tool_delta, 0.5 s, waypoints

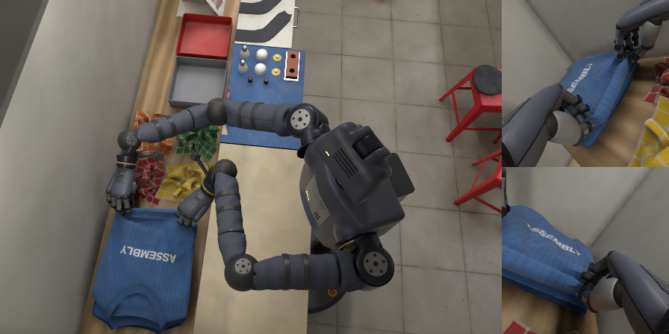R -375 1306 411, -4 87 -49, -17 -48 -86, 3, tips 18 40 124, 22 59 127, 4 57 126, -13 52 123, -28 52 109. L -191 1305 390, -26 96 -13, 66 27 70, 0, tips 18 -43 122, 22 -60 126, 4 -57 124, -12 -52 121, -28 -55 109. Base. Camera 1784, 1 92 39, 100 -1 0

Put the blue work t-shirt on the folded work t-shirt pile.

R499489497494499500497t500525488i498481493m501493496r501499499l500500500 L507510501501500503499t500480490i498518493m500505498r500500500 B500500500
